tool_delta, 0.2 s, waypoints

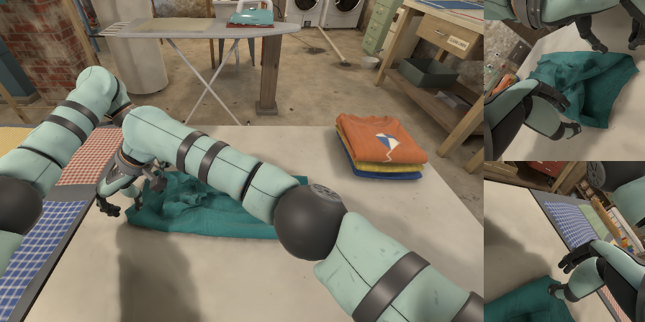R -243 402 270, 0 100 0, -97 0 -26, 30, tips 13 18 104, 18 60 105, 4 60 105. L -218 400 403, 0 100 0, -91 0 42, 30, tips 13 -18 105, 18 -61 105, 4 -61 106. Base. Head 0 28. Camera 451, 0 70 72, 100 0 0

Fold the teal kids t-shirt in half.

R499500512500500500501t500500500i500500500m500500500 L501500514500500500499t500500499i500500500 B500500500
